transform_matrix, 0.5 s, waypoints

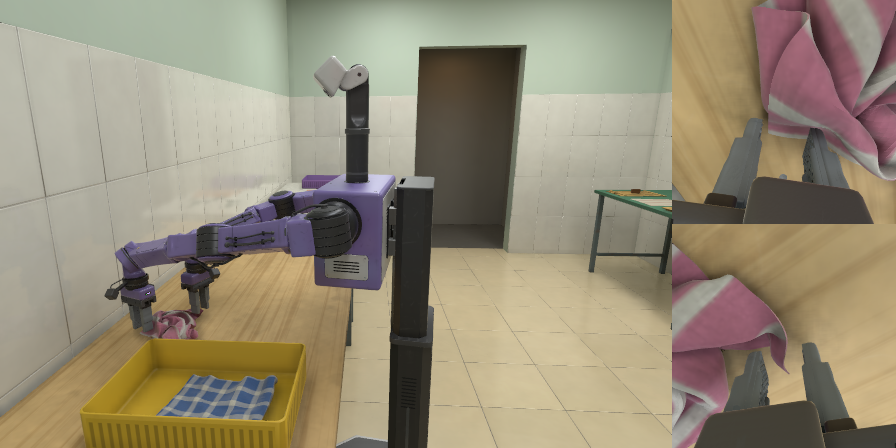R 552 9 36, 0 0 -100, -22 -98 0, 30. L 661 144 27, -4 1 -100, -95 30 4, 36. Base. Camera -159 1142 616, 22 -95 -24, -97 -23 -1
right matrix: 0.976 -0.219 0.003 0.552 -0.219 -0.976 -0.001 0.009 0.003 0.000 -1.000 0.036; gripper: 0.030
left matrix: -0.303 -0.952 -0.040 0.661 -0.953 0.302 0.014 0.144 -0.001 0.043 -0.999 0.027; gripper: 0.036
base: 0.000 0.000 0.000

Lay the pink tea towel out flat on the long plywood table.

right matrix: 0.974 -0.226 0.002 0.551 -0.226 -0.974 0.000 0.011 0.002 -0.001 -1.000 0.026; gripper: 0.027
left matrix: -0.317 -0.948 -0.042 0.661 -0.949 0.316 0.014 0.144 0.000 0.044 -0.999 0.019
